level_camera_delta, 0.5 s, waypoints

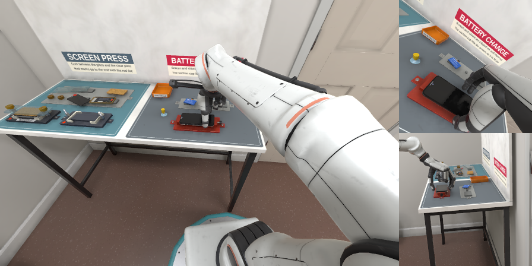R 29 409 510, 0 100 0, 10 0 100, 76, tips 22 18 177, 33 115 178, 9 115 178, -14 57 94, -30 55 85. Camera 457, 0 71 71, 100 0 0

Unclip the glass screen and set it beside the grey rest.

R500511500500500500485t500511499i500491499m500491499r500500498l500500498
